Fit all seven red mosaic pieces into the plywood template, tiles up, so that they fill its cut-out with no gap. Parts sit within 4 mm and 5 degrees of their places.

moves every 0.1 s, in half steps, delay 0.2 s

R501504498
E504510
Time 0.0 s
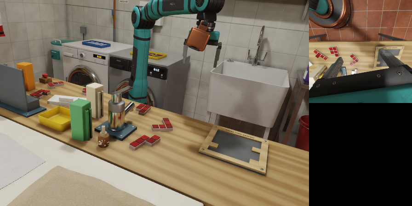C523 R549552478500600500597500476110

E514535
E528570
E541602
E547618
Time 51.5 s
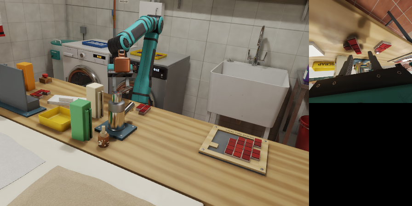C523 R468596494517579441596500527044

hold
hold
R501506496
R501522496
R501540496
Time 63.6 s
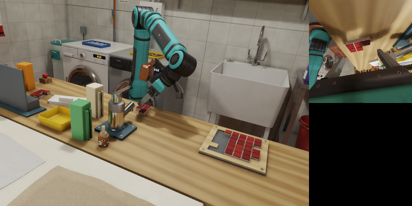C523 R497597480443579522464500407097

hold
R501506497
R501524497
R501542497
R501552497
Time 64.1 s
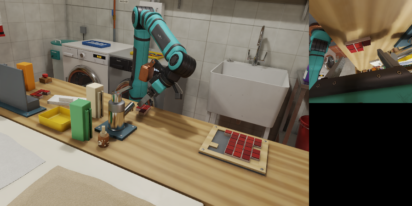C523 R496598480443579522464500407097

R501546497
R501530497
hold
hold
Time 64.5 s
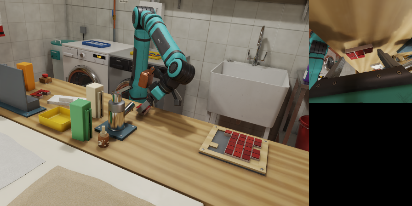C523 R496605480443579522464500407097

R502504499500500500460
R502504499500500500460
R501504497500500500460
R501504497500500500490
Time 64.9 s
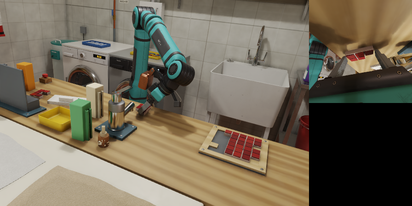C523 R496605480443579522464500407077

R501504497500500500490
R501504497500500500490
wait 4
R501480497
R503460497500498500500
R508448493500490500500
R516458485500480500500
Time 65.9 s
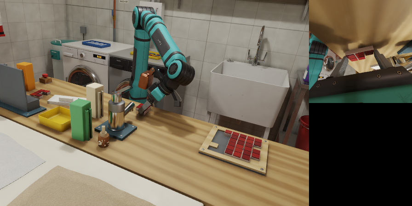C523 R496602480443579522464500407077

R526476478501468502500
R531490473500458500500
R535498469500454500500
R536502468500452500500
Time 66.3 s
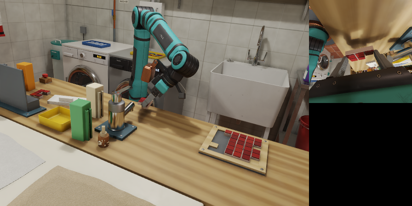C523 R500597477440579513479500402077

R538502466500452500500
R538504467500450500500
R538502468500450500500
R539502469500450500500
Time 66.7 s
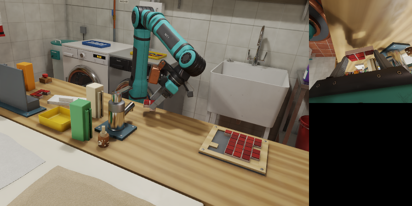C523 R506596472439579496508500400077

R539502468500452500500
R541502466500452500500
R542504467499452497500
R542502469499452497500
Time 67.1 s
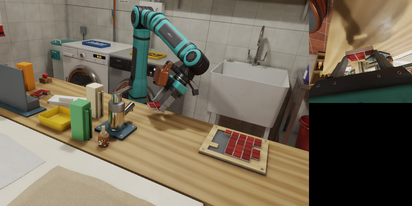C523 R512596467442579478536501407077

R541502469498452499500
R542502471500450500500
R544504469500450500500
R543502470500450500500
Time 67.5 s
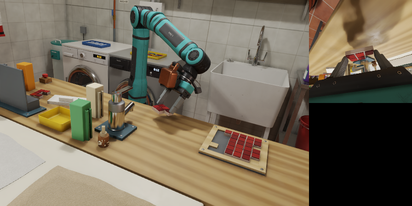C523 R519596462451579462561500421077

R544502469500452500500
R543502470500452500500
R544502472499452498500
R544502471499452498500
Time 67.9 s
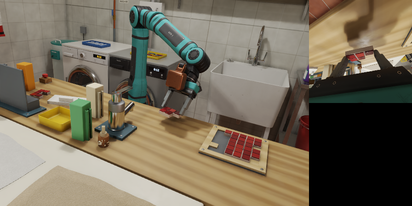C523 R528596457465579449583501445077

R544502473499452498500
R544502473500452500500
R545504474500450500500
R544502474500450500500
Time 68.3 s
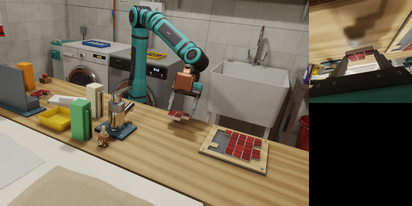C523 R534596453480579442595500467077

R545502476499450498500
R546502475500452498500
R546502475500452498500
R545504474500452500500
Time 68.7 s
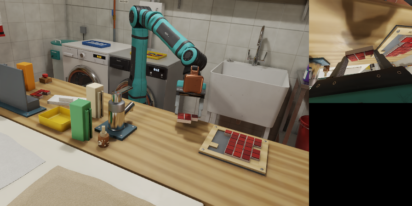C523 R542596449498579438600500496077

R545502476500452500500
R545502477500452500500
R545502478500452500500
R545504478500450500500
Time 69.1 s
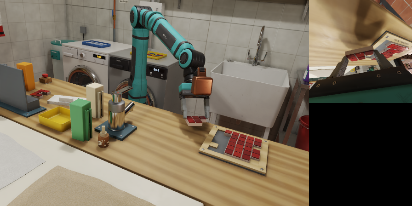C523 R549595445515579440597501525077

R545504479500450500500
R545502480501450498500
R544502480501450498500
R545504480501450498500
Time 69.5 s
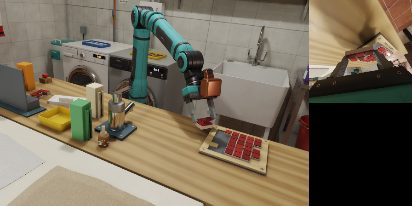C523 R557595442531579447586501552077

R544502480500450500500
R544504482500452500500
R543502481500452500500
R542504484500454500500
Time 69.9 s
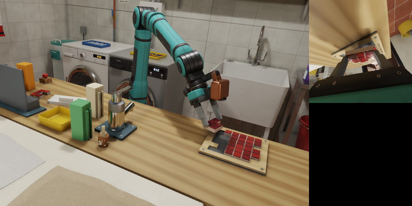C523 R564595439545579459567500574077

R533514484500462500500
R524524489502472499500
R512524493
hold
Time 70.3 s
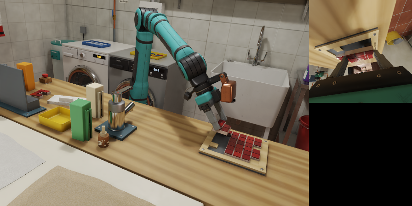C523 R570596437554579471548500588077

hold
hold
R501508497
R501512497
R501520497
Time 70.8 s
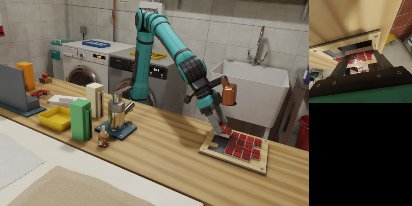C523 R570598436555579472545500589077

R502524499
R504528498
R504526498
R502520499500498500500
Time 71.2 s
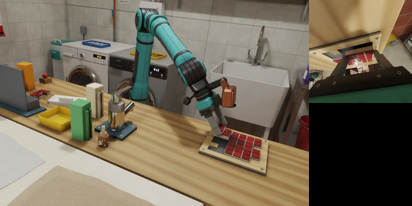C523 R570601437555579472546500589077

R503514501
R503510501
R503510501501498502500
hold
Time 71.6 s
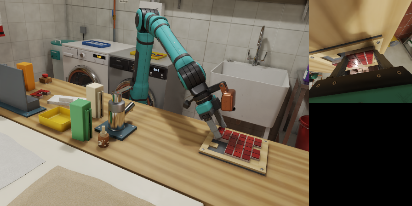C523 R571603437555579473545500589077

hold
R501506497500500500500
hold
hold
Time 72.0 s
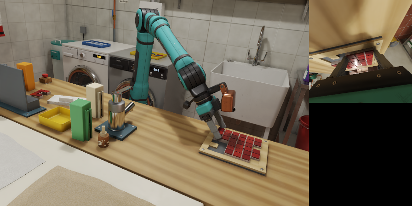C523 R571604437555579473544500590077

R501504497500500500510
R501504497500500500509
hold
hold
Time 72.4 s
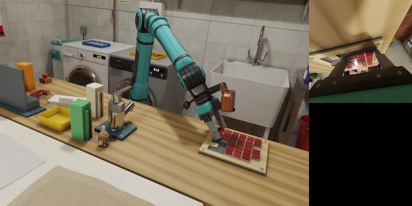C523 R571604437555579473544500590086

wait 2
R502478499
R500454500
R482442509500510500500
R460454518500520500500
R431474533500534500500
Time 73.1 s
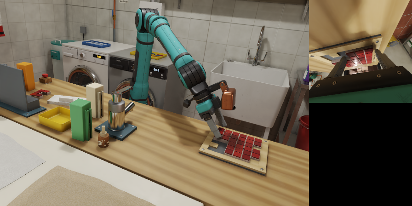C523 R570598437555579472545500589086

R413490541500542500460
R401500550500546500460
R398502551500548500473
R397504551501550502500
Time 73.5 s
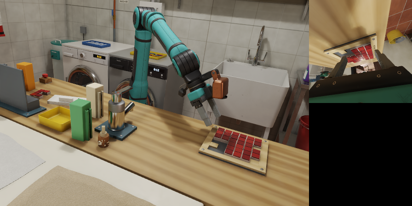C523 R556594444548579461564500577050

R397504551500550503500
R395504551500550503500
R394502552499548502500
R392502551500550500500
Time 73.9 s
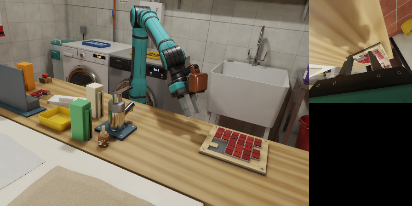C523 R539594453534579449583500555045

R392502549500550500500
R392502546501550503500
R389502543501550503500
R389502542501550502500
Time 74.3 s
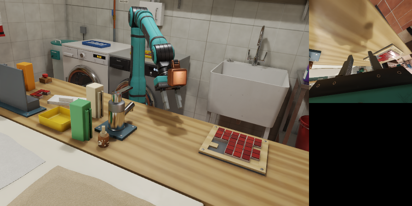C523 R522593461521578441595499533045

R388502540500550502500
R389504542500550502500
R388502544500550502500
R388502544500550502500
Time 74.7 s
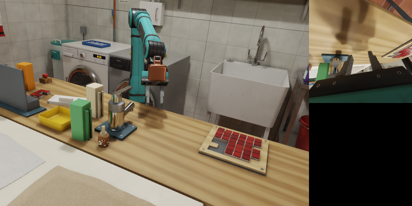C523 R503593469503578438600499504045

R389502544502550502500
R389500540500550502500
R388502541500550502500
R386502538501550502500
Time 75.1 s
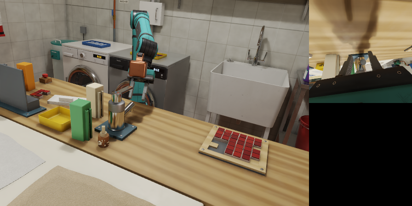C523 R484593477485578439597499475045

R384502539501550502500
R385500538501550502500
R385502536502550504500
R386502534502550503500
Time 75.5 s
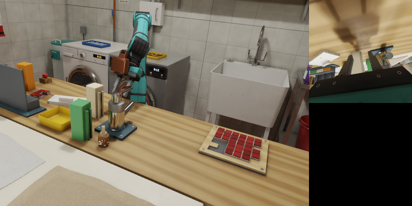C523 R464593484469578446586499448045

R384502533502552503500
R385502532501552501500
R384502533501552501500
R385502529502550501500
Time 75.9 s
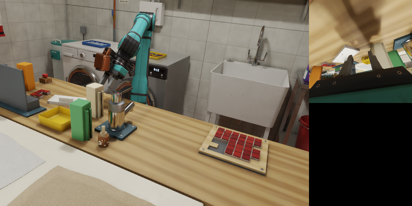C523 R444593491454578458567499426045

R383502527500550503500
R382502524501550503500
R384502524501550503500
R385502525502550501500
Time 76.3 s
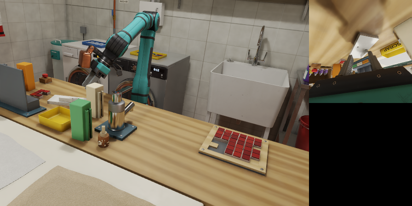C523 R424593496444578473543499409045

R384502524504550501500
R384502523501550502500
R386504524502550502500
R387508524502550502500
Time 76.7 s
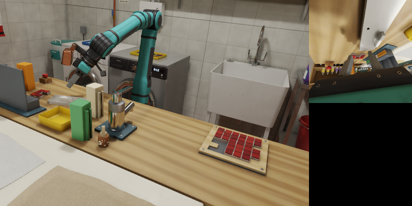C523 R402593501438578493511499401045

R391514522502548502500
R408522515502540502500
R433526511502530502500
R462522504
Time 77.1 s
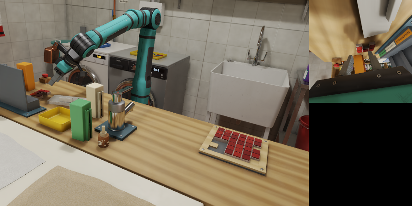C523 R385594505438578508486499401045

R484514499
hold
hold
hold
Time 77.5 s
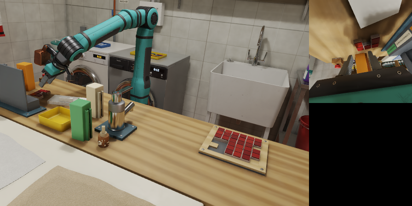C523 R378597506438577515476500403045

hold
hold
R501502496
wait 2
R501502498
R501502498500502500500
hold
R501514498500500500500
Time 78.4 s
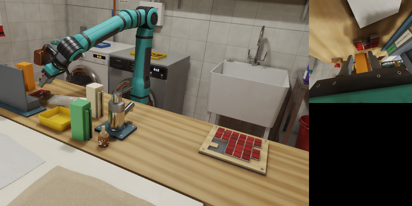C523 R378597506438577515476500403045

R503532497500496500500
R503548497500494500500
R503552497
R501540498
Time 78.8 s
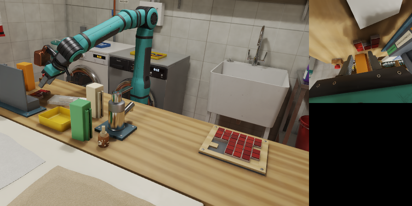C523 R378599506438577514477500403045

R502524498
hold
hold
R502502498502500500460
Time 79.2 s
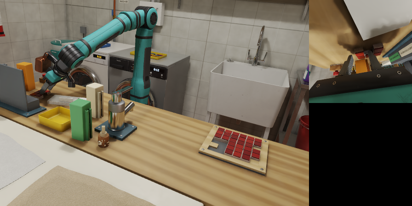C523 R378605506438577514478500402045

R502502498502500500460
R501502496500500500460
hold
hold
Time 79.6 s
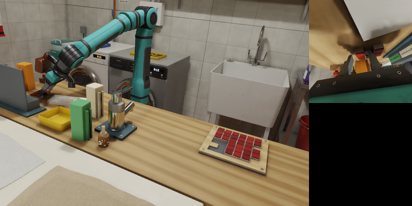C523 R378605506438577514478500402045

R502504498500500500469
hold
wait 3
R502480498
R503456497
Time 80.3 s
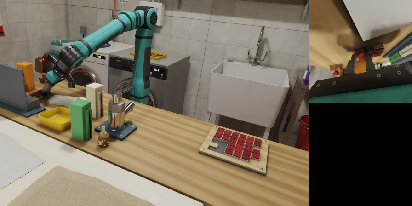C523 R378605506438577514478500402024

R516430490500494500500
R533420480500486500500
R557418463500472502500
R582422448500460500500
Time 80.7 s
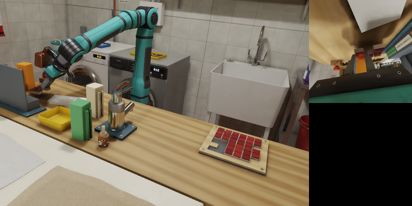C523 R380596505438578512481500402024

R596430439500454500500
R603436435500450500500
R603438434500450500500
R604438436500450500500
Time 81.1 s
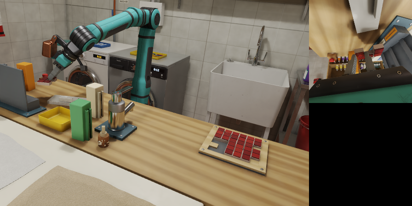C523 R395582496437577497506500400024

R605440435500450498500
R605444436500450498500
R606450434501450498500
R606458437498450499500
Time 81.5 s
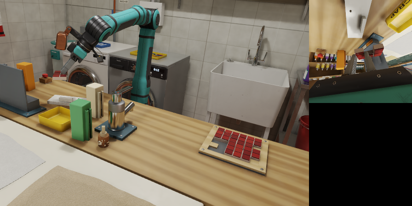C523 R415570484441577477538501407024

R608468437498450499500
R607474437498450499500
R608482436500450500500
R608488436501450498500
